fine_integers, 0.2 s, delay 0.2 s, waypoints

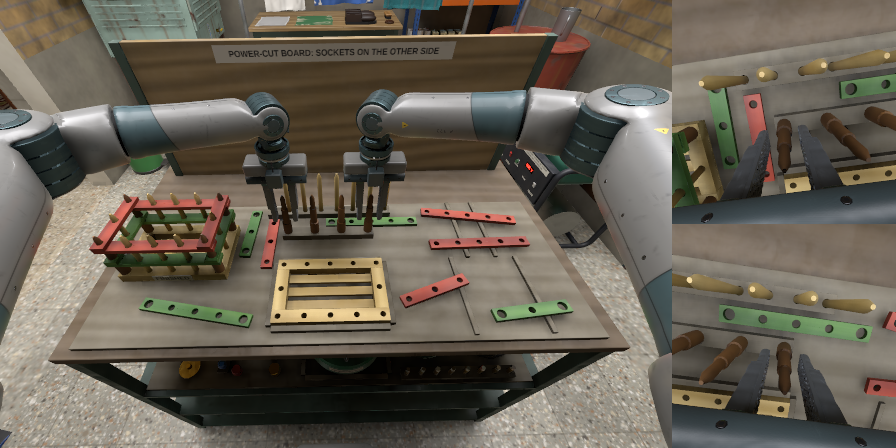R 665 -104 93, 0 0 -100, -1 -100 0, 38. L 666 107 91, 0 0 -100, 0 -100 0, 38. Base. Camera 151 -15 606, 68 -1 -73, -2 -100 -1
66510,-10353,9284,31368,-108,-19,3805,66625,10651,9145,31407,22,-6,3843,0,0,0

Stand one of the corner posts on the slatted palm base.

66498,-10398,9897,31397,-7,-19,5,66630,10645,9148,31406,12,-31,3843,13,-6,-6
